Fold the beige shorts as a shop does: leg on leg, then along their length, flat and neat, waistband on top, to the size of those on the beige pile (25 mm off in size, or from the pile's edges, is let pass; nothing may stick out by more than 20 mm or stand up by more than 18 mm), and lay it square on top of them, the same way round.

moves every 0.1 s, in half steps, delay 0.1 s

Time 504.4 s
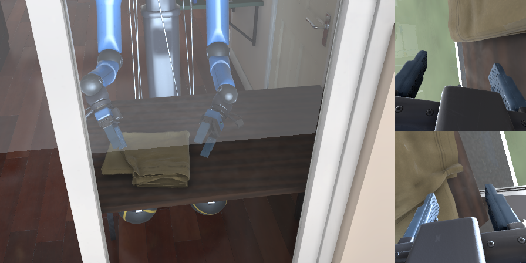C535 R436731550543570443492440421071e411708662 L503739559461547421521588542094e519709685

R506498495522524491500
R509498494522524491496
R509498494520524493500
R506498495518524493497
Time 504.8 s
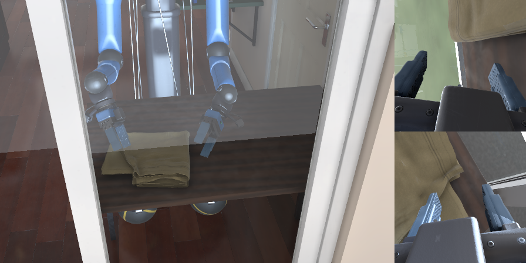C535 R438731549538576447473455415063e412706658 L503739559461547421521588542094e519709685

R506500495516526492500
R509500494516526492496
R508498493515526494500
R508500493514526495496
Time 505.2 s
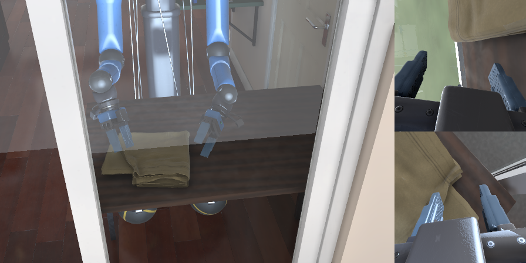C535 R440731547533580450454468417056e414704654 L503739559461547421521588542094e519709685

R509502492514526495500
R509500492514528495496
R509502492514530495500
R509504492512532497496
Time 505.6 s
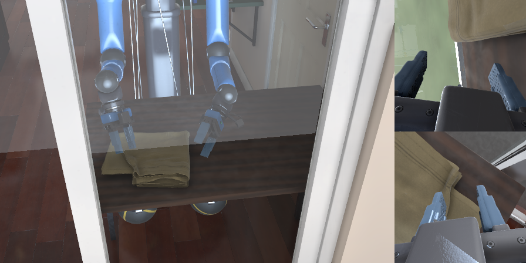C535 R442731545525585453436478426048e417702650 L503739559461547421521588542094e519709685

R510504490512534497500
R512504491514534495496
R510506490514534495500
R512508491514534498500
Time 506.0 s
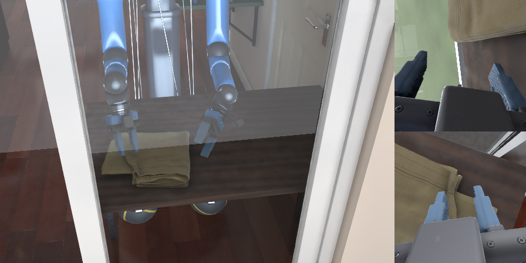C535 R444733543516589456418487444040e420699646 L503739559461547421521588542094e519709685

R512508491514534498500
R510506490512534497500
R509508492512532497500
R509508494512528497500
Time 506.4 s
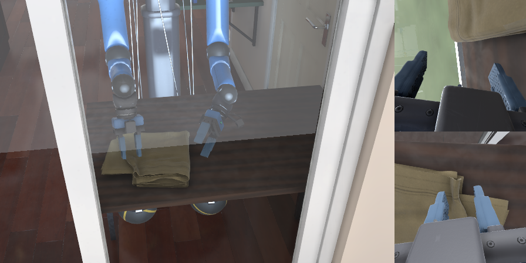C535 R447735541508592463406494466040e424694640 L503739559461547421521588542094e519709685

R509508494512526497500
R509508494511524498500
R506510495508520499500
R505510496507516498500
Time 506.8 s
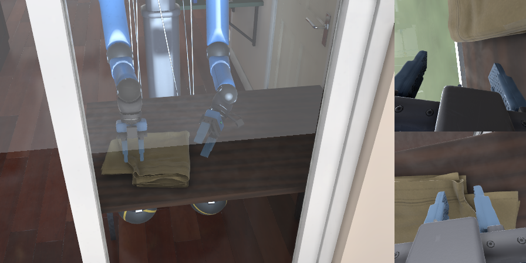C535 R449737540503595470401498485040e427689635 L503739559461547421521588542094e519709685

R504508498507514498500
R502508497504510498500
R501510498503504500500
R500512500
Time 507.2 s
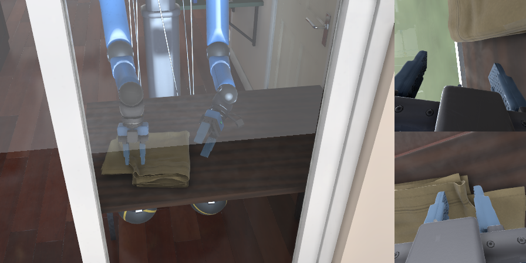C535 R449739539502596474400500494040e428686632 L503739559461547421521588542094e519709685

R500512500501500498500
R500514500
R500516500500502500500
R499518502
